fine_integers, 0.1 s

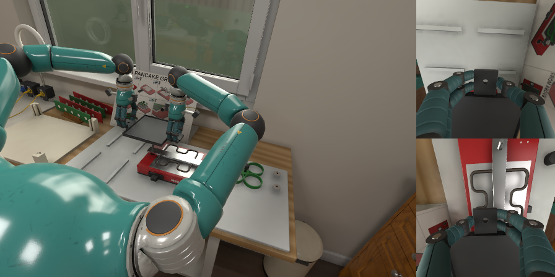R 543 -63 148, 1 0 -100, -100 1 -1, 34, tips 0 -26 145, 12 25 146, -12 25 146. L 550 149 150, 0 0 -100, 100 -2 0, 34, tips 0 25 145, 12 -25 146, -12 -26 147. Base. Camera -126 -317 636, 81 16 -56, 26 -96 11
54326,-6279,14827,-22036,22308,-33,3380,0,-2605,14486,1151,2503,14622,-1152,2468,14648,55016,14929,15023,-22437,-21974,-81,3375,0,2543,14493,1152,-2535,14644,-1151,-2551,14656,0,0,0

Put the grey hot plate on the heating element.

52568,-11456,14893,-22084,22372,15,1891,0,2,13425,1151,421,13935,-1152,461,13965,53320,9680,15095,-22432,-22000,-46,1880,0,-6,13422,1151,-417,13949,-1152,-401,13950,-18,-14,-1
